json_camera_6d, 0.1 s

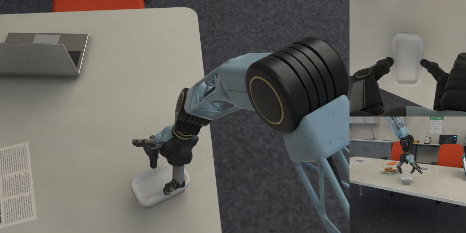R -39 167 1293, -32 69 65, -44 -72 54, 70, tips 0 -49 176, 30 122 159, 0 44 178, -30 124 157. Camera 1962, -2 -62 -79
{"arm": {"position": [-0.039, 0.167, 1.293], "rotation": [-0.838, 0.113, -0.534, -0.441, -0.717, 0.539], "gripper": 0.070, "thumb": [0.000, -0.049, 0.176], "index": [0.030, 0.122, 0.159], "middle": [0.000, 0.044, 0.178], "ring": [-0.030, 0.124, 0.157]}}

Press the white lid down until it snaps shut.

{"arm": {"position": [-0.039, 0.167, 1.293], "rotation": [-0.837, 0.114, -0.535, -0.442, -0.716, 0.540], "gripper": 0.063, "thumb": [0.000, -0.046, 0.176], "index": [0.030, 0.123, 0.159], "middle": [0.000, 0.037, 0.178], "ring": [-0.030, 0.123, 0.158]}}
